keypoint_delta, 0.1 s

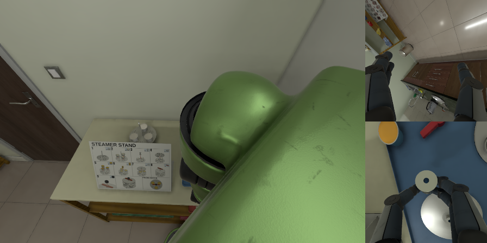R 122 853 583, -12 95 29, 98 16 -11, 9, tips 0 -13 145, 12 15 147, -12 12 147. L -723 702 -334, -58 81 -2, 66 46 -60, 126, tips 0 75 145, 12 -74 147, -12 -74 147. Base. Head -60 49. Camera 932, 0 75 66, 100 0 0

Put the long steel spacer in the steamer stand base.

R493492490508490527490485536t500512495i500486495m500490496 L500500500
